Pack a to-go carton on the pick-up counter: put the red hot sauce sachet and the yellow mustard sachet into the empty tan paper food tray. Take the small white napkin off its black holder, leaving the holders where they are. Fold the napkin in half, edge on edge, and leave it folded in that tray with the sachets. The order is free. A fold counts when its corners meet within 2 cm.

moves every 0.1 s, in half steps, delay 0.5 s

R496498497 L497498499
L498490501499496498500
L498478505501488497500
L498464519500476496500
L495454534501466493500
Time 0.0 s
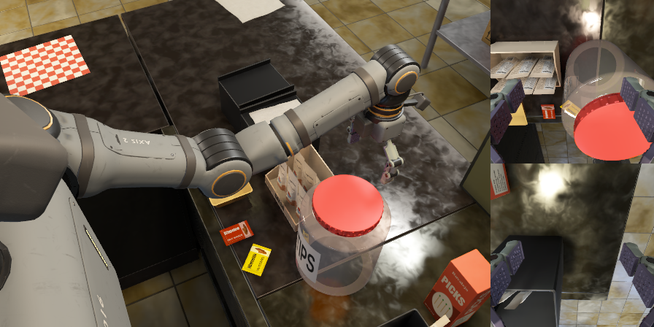C550 R597686295500600500540500408106e522634262 L554670394500600500540500408106e481631362

L486458552500458491500
L476470566500454491500
L461486574499454494500
L449500580498454496484
L435510580498454496500
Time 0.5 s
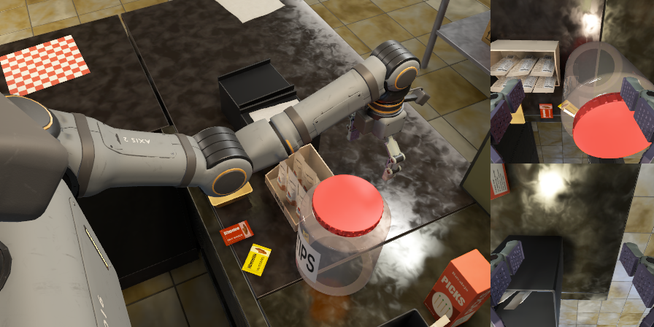C550 R597686295500600500540500408106e522634262 L554666396501600500548499412106e481630364

L428516579497452499463
L422518576497452499500
R497496499 L417520574498454501460
L413520571499454503460
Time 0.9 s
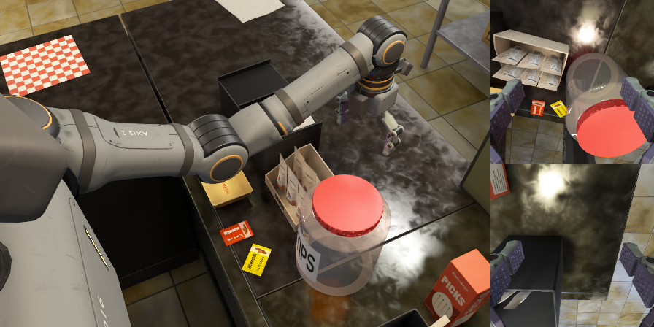C550 R597686295500600500540500408106e522634262 L551662406506600501567497425106e478629369

L411520568499454503460
L409522564497454504463
R496498497 L407524563497454504475
L406526562497454504500
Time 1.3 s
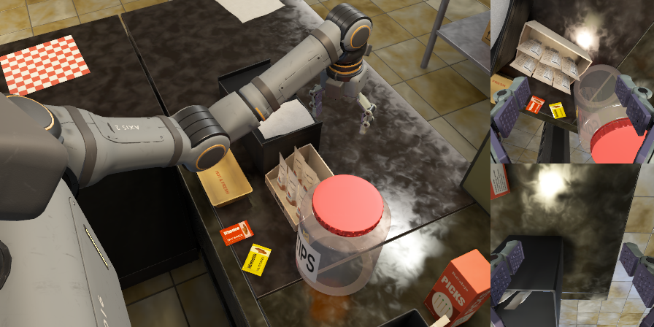C550 R597686295500600500540500408106e522634262 L539665421507600501586495450084e467633380

L407526559498452505500
L409530555498452505500
L415538550497452504500
L423548544499454503500
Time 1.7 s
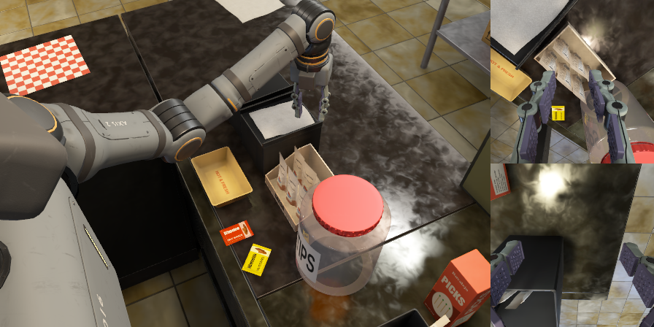C550 R597686295500600500540500408106e523634262 L526668431505600502596495472032e458635386

L435560535499454503500
L450560525499460503500
L467552515499468503500
L480534506500480500500
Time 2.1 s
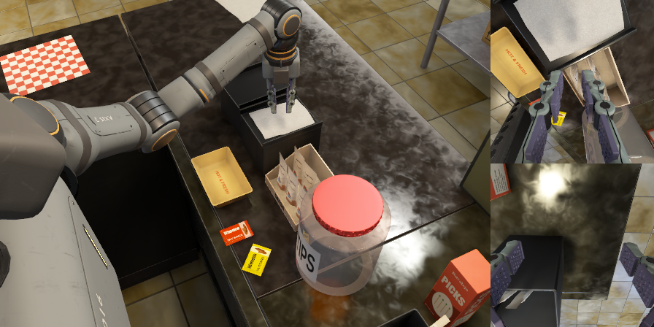C550 R597686295500600500540500408106e522634262 L510673442502600501600498499022e446636392

hold
L496504497
hold
hold
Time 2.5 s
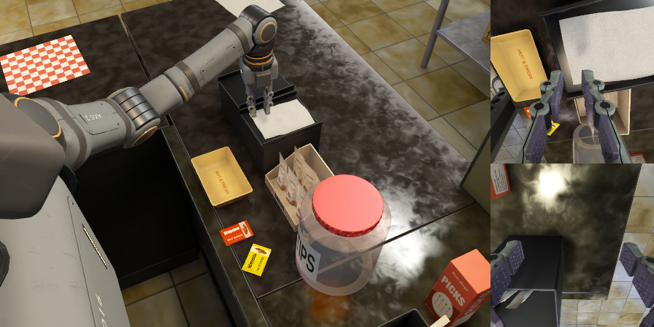C550 R597686295500600500540500408106e523634262 L499683449501600500597499526022e438636395

hold
hold
hold
L497496495
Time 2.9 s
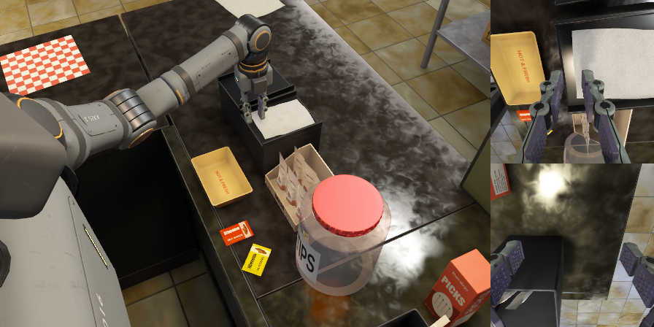C550 R597686295500600500540500408106e523634262 L497688450501600500594500534022e436637395

L496494493
L496494493
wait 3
L500498496
L503502496501498502500
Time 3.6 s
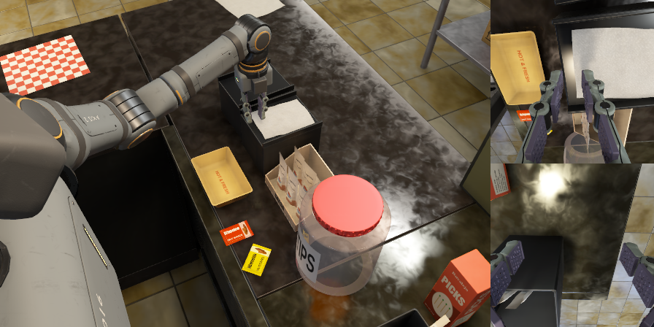C550 R597686295500600500540500408106e522634262 L497687450501600500594499534022e436637395

L505506497501496502500
L507508496501494502500
L508508498500494500500
L507508496500494500500
L505508497
L505508497500496500500
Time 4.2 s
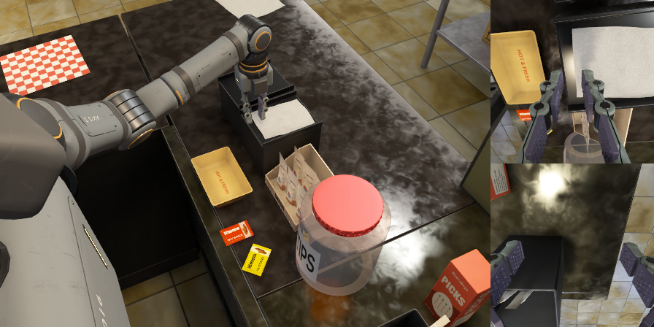C550 R597686295500600500540500408106e523634262 L497688450500600500594500535022e436637394

L504508498500496500500
L504510498
L501510497
L498512496
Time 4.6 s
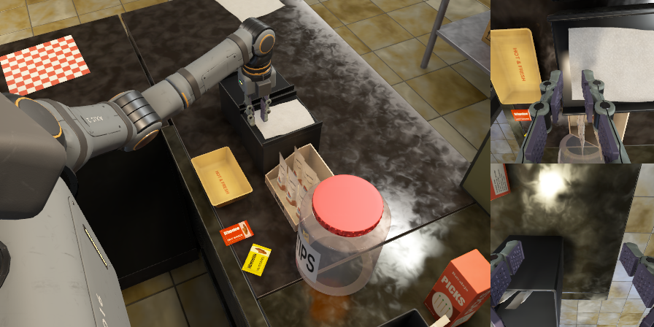C550 R597686295500600500540500408106e522634262 L499690450500600500593500538022e439637394

L498512496
L496512497
L498512496
L498510496
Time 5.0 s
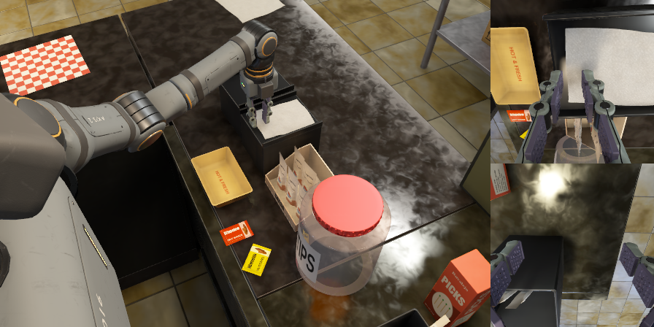C550 R597686295500600500540500408106e522634262 L500692450500600499592501540022e441637393

L498512496
L498496496
hold
hold
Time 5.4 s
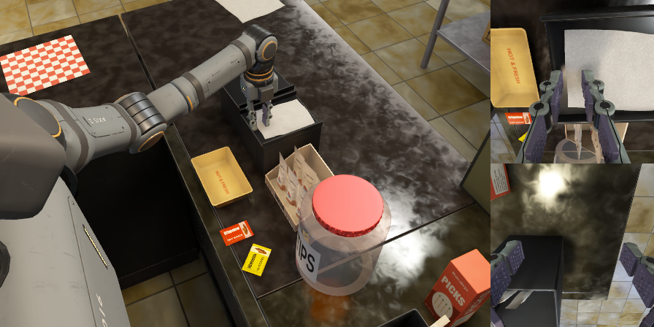C550 R597686295500600500540500408106e522634262 L500694450500600499592501540022e442637393

hold
hold
hold
L495498496
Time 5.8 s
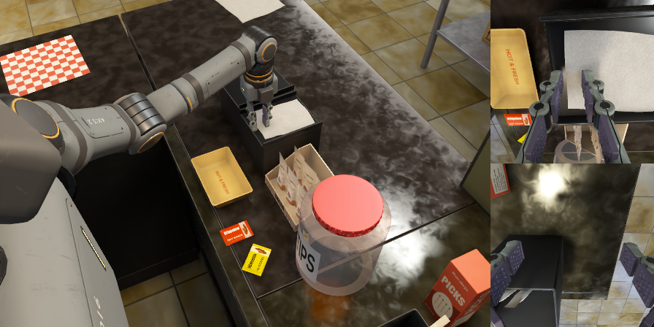C550 R597686295500600500540500408106e523634262 L500695450500600500592500540022e442637392

L496502497
L498504496
L498506496
L498506496500500500478
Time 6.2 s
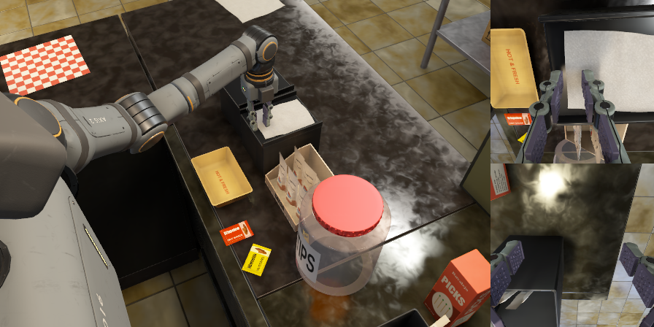C550 R597686295500600500540500408106e522634262 L500695450500600500592501540022e442637393

L498504496
hold
hold
hold
hold
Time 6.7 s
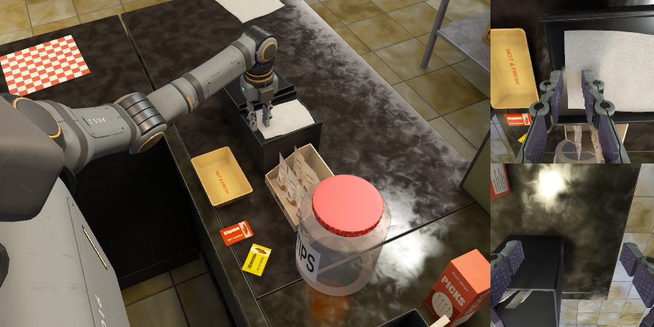C550 R597686295500600500540500408106e523634262 L500695450500600500592500540022e442637392

hold
L496502497
hold
hold
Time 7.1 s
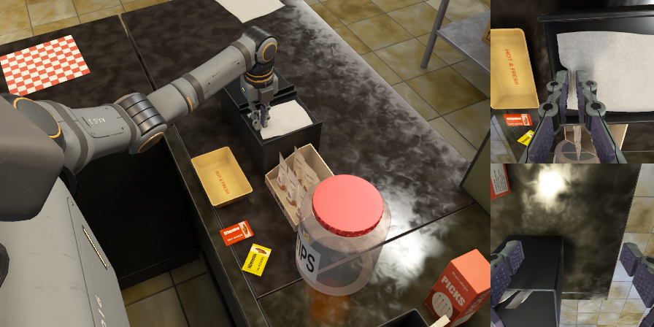C550 R597686295500600500540500408106e523634262 L500695450500600500592500540002e442637392

L487496491501500502500
L472488485
L456480475500500504500
L444478466497500504500
L435490452496498506500
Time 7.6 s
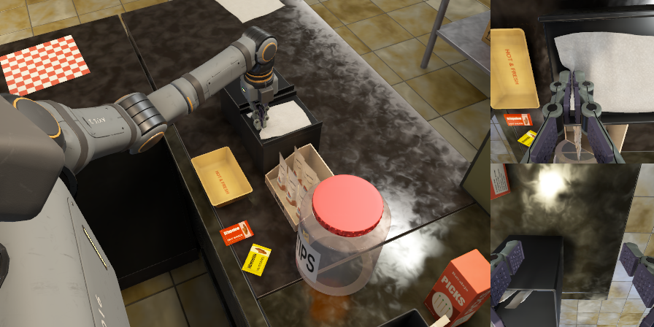C550 R597686295500600500540500408106e522634262 L500695450500600500592500540002e442637392

L431506443496498506500
L432520438496498506500
L434530437496500506500
L436534436495500507500
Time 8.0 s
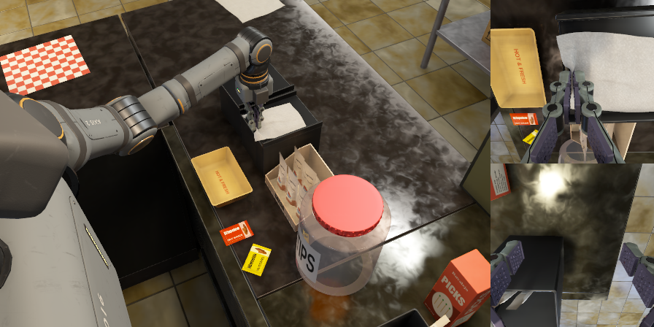C550 R597686295500600500540500408106e523634262 L495694448499600500592501540002e436639393

L439536437
L448530446496500505500
L460522457
L476510474
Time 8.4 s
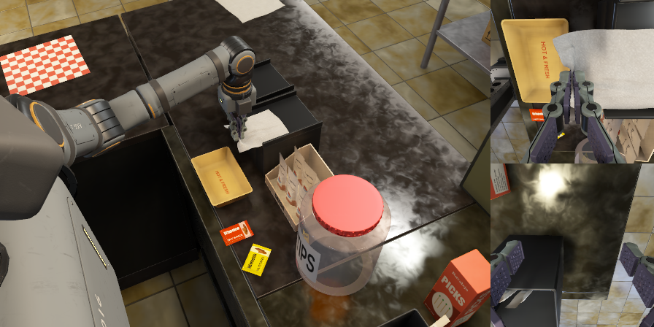C550 R597686295500600500540500408106e523634262 L484695439495600499591504540002e421640393

hold
hold
L498498496
hold
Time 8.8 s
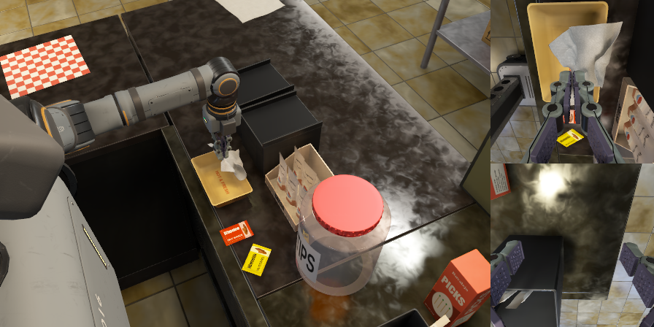C550 R597686295500600500540500408106e523634262 L475701430492600498591508540002e408639392

hold
hold
hold
L497498499
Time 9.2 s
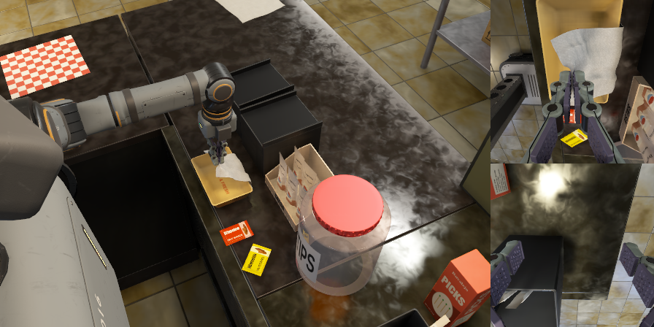C550 R597686295500600500540500408106e523634262 L473702428492600497591509540002e405638392

hold
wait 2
L487498496500502500500
L475502495500504500500
L461508491
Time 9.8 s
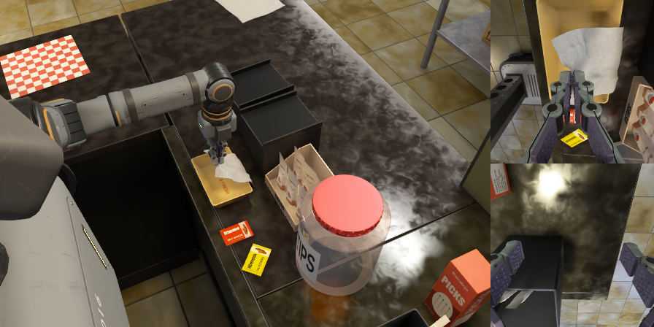C550 R597686295500600500540500408106e523634262 L473702427492600497591509540002e405638392

L458516488
L458522483500502500500
L460526482
L466524482
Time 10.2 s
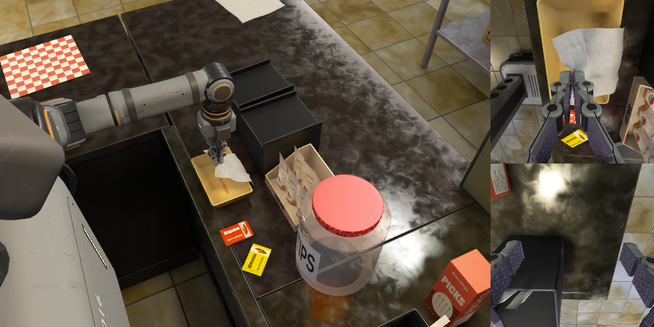C550 R597686295500600500540500408106e523634262 L472702427492600497592509539002e405637392

L470520486
L481512489
hold
hold
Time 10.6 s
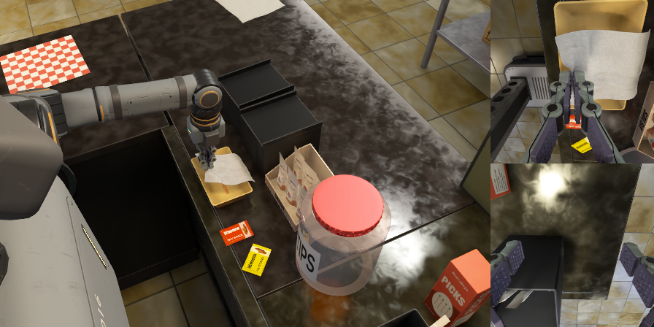C550 R597686295500600500540500408106e523634262 L465706425492600497592509538002e397631394

hold
hold
L508498498
L521502501
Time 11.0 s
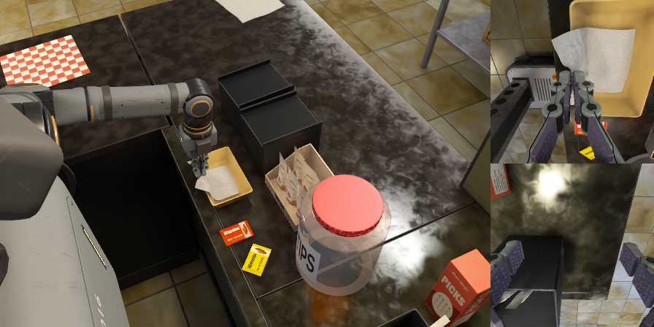C550 R597686295500600500540500408106e523634262 L461709424492600497592509538002e394629394

L533508503500498500500
L543512505
L545518509
L544524511
L537534510
L530538510
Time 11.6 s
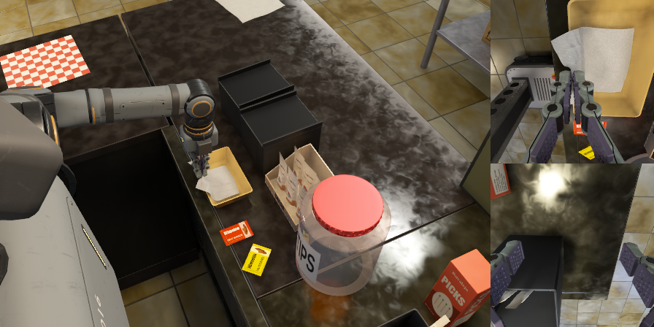C550 R597686295500600500540500408106e523634262 L463710424492600497592509538002e395631393

L521538505
L515532503
L507520501
hold
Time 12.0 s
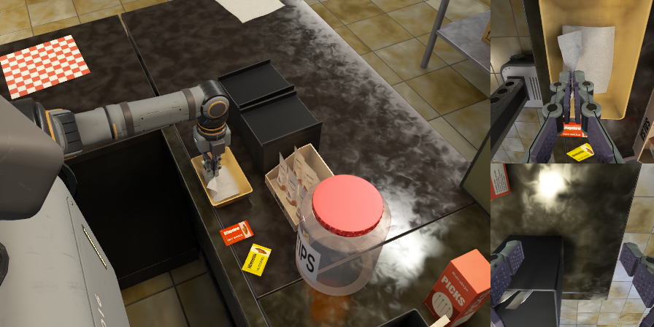C550 R597686295500600500540500408106e523634262 L470713426492600496592509538002e405642388

L499500498
hold
hold
L499490498500498500500
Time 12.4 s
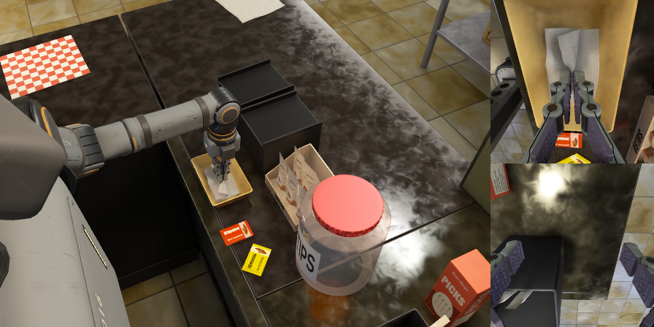C550 R597686295500600500540500408106e523634262 L474720428491600496592509538002e413648384

L501486497500494500500
L502492499500492500500
L502502499500492500511
L502506499500494500500
hold
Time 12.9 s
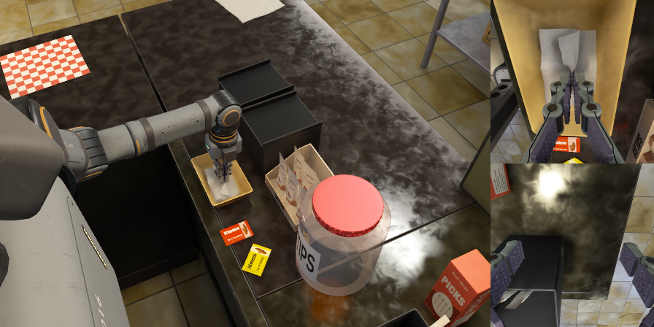C550 R597686295500600500540500408106e523634262 L475721428492600497592509538002e414648384

L499500498
L498496496
L495488496
L493476495
